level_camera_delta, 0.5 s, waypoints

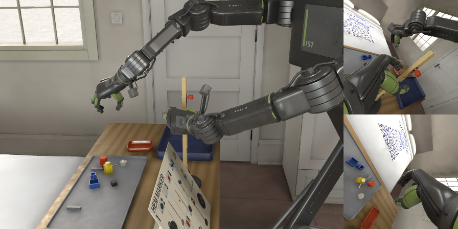R -230 466 1312, -6 86 51, -99 -1 -10, 41, tips 15 19 124, 24 75 125, 7 75 126, -10 40 66, -22 39 60. L 27 443 1186, 20 23 95, 98 1 -21, 53, tips 15 -12 124, 24 -80 126, 6 -81 125, -10 -40 66, -22 -39 60. Base. Camera 712, -1 35 94, 100 3 0

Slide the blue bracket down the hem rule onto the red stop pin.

R499501500500500500501t500500500m500500500r500500500l500500500 L520502517500508500501t500500500i500500500m501500500r500500500l501500500 B514478536
